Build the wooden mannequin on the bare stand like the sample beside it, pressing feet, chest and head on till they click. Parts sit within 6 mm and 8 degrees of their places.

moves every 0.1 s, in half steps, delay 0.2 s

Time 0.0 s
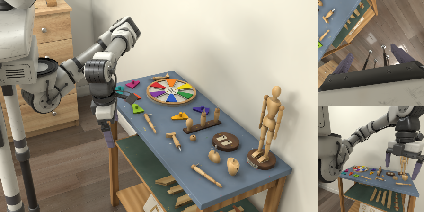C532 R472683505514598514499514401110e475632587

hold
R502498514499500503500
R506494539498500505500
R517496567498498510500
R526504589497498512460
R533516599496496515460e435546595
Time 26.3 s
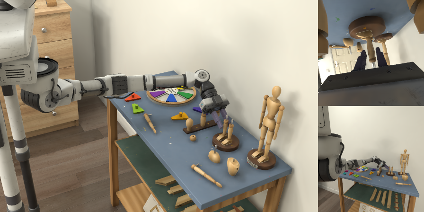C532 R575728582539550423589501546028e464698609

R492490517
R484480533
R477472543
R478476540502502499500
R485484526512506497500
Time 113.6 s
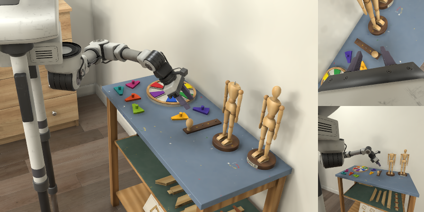C532 R539712597564576495478512403054e440685664

R492536506487480501500
R495522504494486501500
R499510503498492501500
R500506500
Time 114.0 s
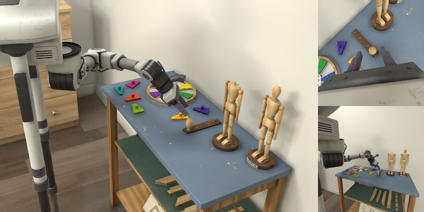C532 R537721598564576498496501400054e437695663

hold
hold
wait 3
R509520500
R517542499
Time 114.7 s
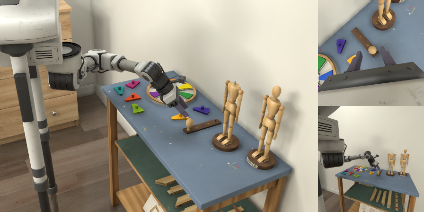C532 R537722598564577499498501400054e437696662

R522552499498500501500
R520550500
R515544500
R513534499
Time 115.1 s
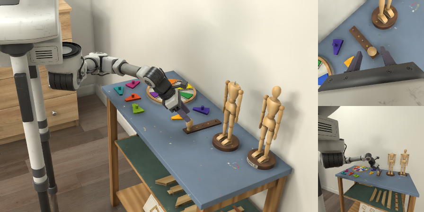C532 R539729598564577499498500400054e438700661

R508518499
R502506499
hold
R500500500500500500460
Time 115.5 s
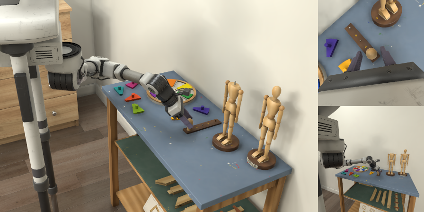C532 R542736598564577499498500400054e438704660

R500500500500500500460
R500500500500500500460
R500498500500500500460
R500500500500500500469
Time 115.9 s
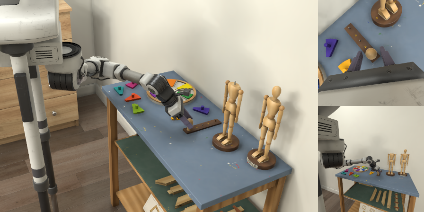C532 R542736598564577499498500400044e438704660

R500500500
hold
hold
R500482500
R502462499
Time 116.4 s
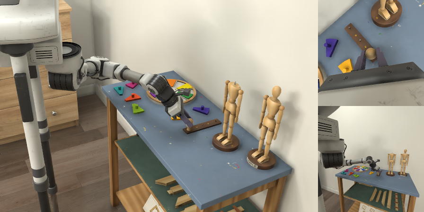C532 R542736598564577499498500400029e438704660

R505448496501500502500
R509442490503502503500
R518428481504502505500
R528414474
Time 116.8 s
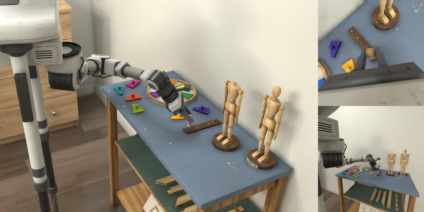C532 R543730598564577499498500400029e441700660

R531406471502502504500
R531404471
R531402471
R533402470
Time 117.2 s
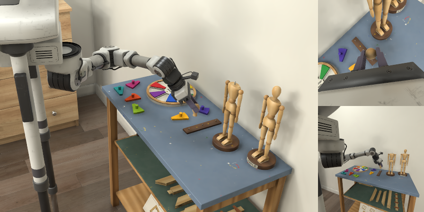C532 R547713593561579500497502400029e453689659

R531402471501498497500
R531402471
R531402471499498498500
R532404473498498496500
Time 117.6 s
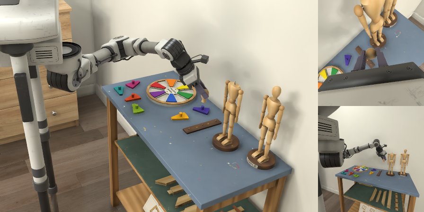C532 R554692587561579500497503400029e466675655

R530412474498498496500
R525424478498498496500
R519446483
R513468490
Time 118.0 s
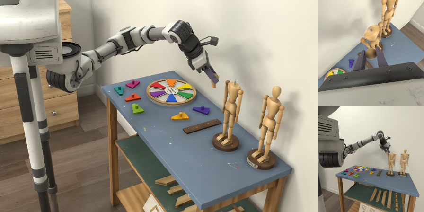C532 R561672582563578501499502400029e475662648

R509486496499498498500
R506494499
R502498499499500498500
hold
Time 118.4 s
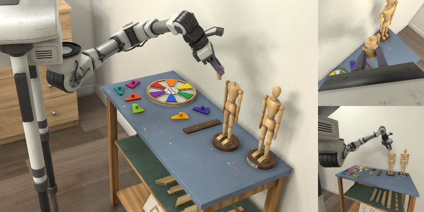C532 R564664579564577501500501400029e478657645

hold
hold
hold
R487496499499500494500
R474494501499500487500
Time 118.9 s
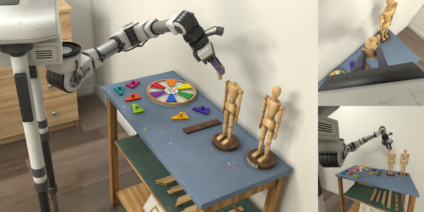C532 R564664579564577501500501400029e478657645

R475496502499500483500
R483498501500500485500
R496502500500500489500
R504502498499500494500
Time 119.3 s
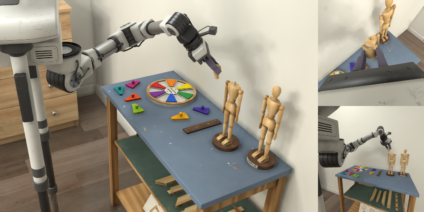C532 R560663579570571500500501400029e474659648

R506502499
R504502500
R503500501499500498500
hold
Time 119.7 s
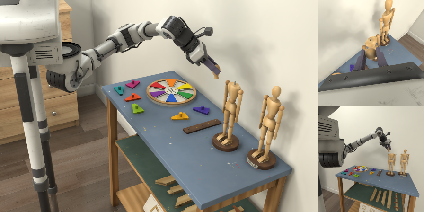C532 R560663579574568500500500400029e473661649

R500500500
hold
hold
hold
R518500501
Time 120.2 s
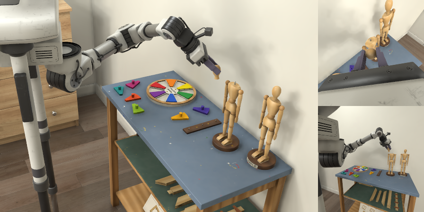C532 R560664579574567500500500400029e473661649

R538500501
R550500500
R550502500
R550500500497500499500
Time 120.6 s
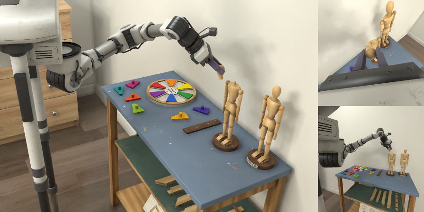C532 R565664579574567500500500400029e475661648

R550500500
R542506501
R530512500
R517514499
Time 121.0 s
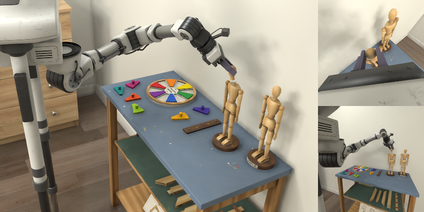C532 R576664579574567499500499400029e479661644

R506516499
hold
hold
hold
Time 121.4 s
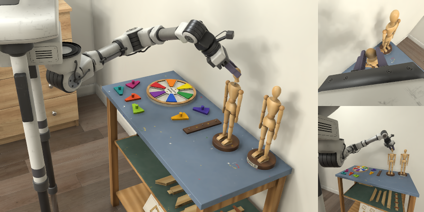C532 R579666579575566499500499400029e481662643

R500500500
R500492500
R500490500
R498490501
hold
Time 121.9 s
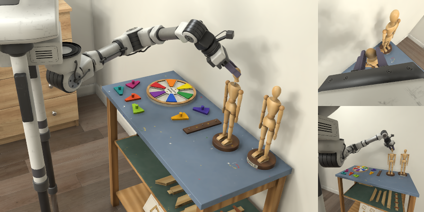C532 R579665579574567499500499400029e481662643

hold
hold
hold
hold
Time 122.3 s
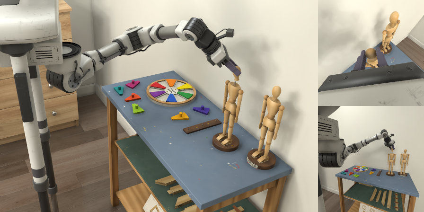C532 R579664579574567499500499400029e481661642

R500500500501500506500
R500500500501500513500
R502498499502500514500
R501500497502500514500
R499504498501500513500
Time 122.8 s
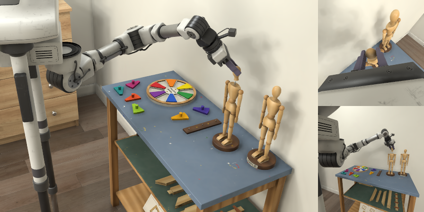C532 R579664579570571500500500400029e482659641

R498510501500500511500
R500516500501500506500
R500516500
R500510500
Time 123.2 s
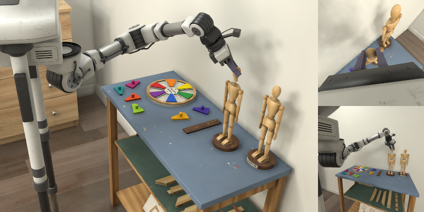C532 R579665579564577500500500400029e484657639

hold
R500502500
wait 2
R502510499
R504520498e503518501
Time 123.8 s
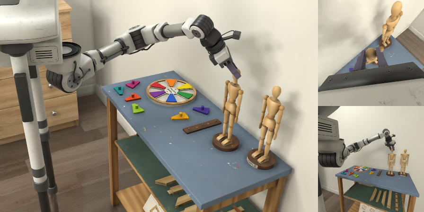C532 R579667579564577500500501400029e484658639

R504524500
R504524500
R506528499
R506528499
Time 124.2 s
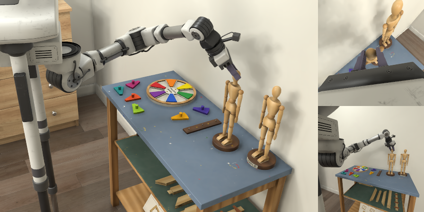C532 R579669579565576500500501400029e484660639

hold
hold
hold
R504522500
R502514499
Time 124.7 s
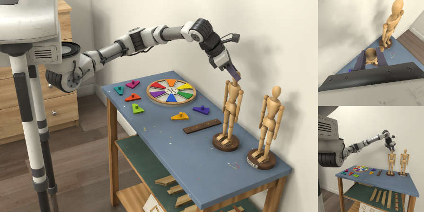C532 R579670579566575501500501400029e484661639

R502508499
R500502500500500504512
R500500500
hold
hold
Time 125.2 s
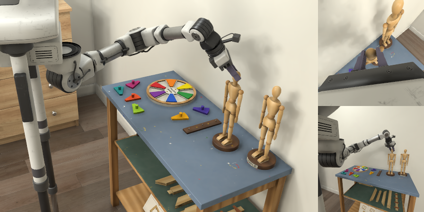C532 R579670579565576501500501400029e484660639

hold
hold
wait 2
R485488500
R470474500
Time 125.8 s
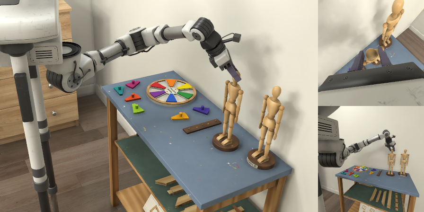C532 R579670579564577500500501400041e485660639

R461464500
R459460501
R454454501
R452446500
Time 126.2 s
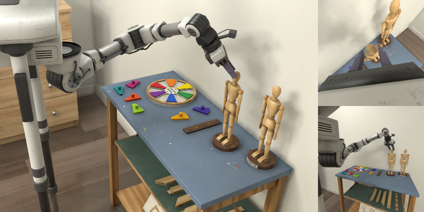C532 R574665579564577500500501400041e483658641

R453444499
R459450501
R470464500
R482480499
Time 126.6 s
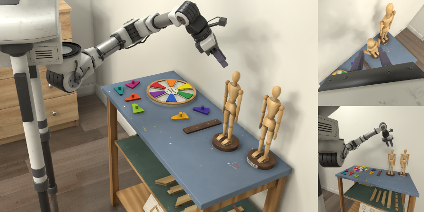C532 R564654579564577500500501400041e479652642

R491490500
hold
R498498501
hold
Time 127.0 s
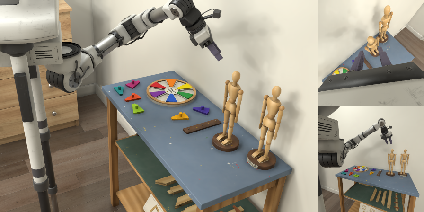C532 R560649579564577500500501400041e477649643

hold
hold
hold
hold
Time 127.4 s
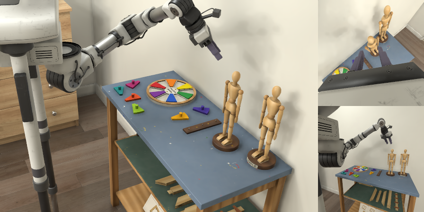C532 R560648579564577501500501400041e477649643

hold
hold
hold
hold
